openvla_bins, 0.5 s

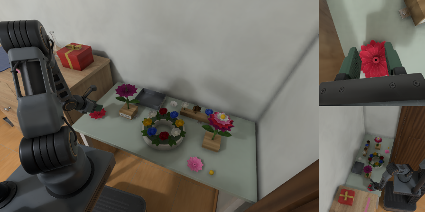R -353 0 926, 37 12 92, 82 43 -39, 46. Camera 720, 5 -72 -69

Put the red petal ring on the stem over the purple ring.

127 147 144 127 127 129 56
